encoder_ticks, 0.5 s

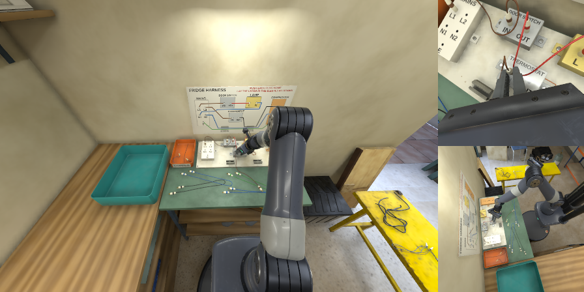R joints 7 55 79 54 35 -95, 653 34 54, 41 42 -81, 71 -70 0, 10. Torso joints 479. Base. Head 0 45. Camera 24 154 728, 71 0 -71, 0 -100 0
2126,2671,2945,2664,2445,967,10,479,0,0,2048,2048,2561

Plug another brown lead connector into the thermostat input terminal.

2125,2670,2946,2657,2444,973,24,480,0,0,2048,2046,2561
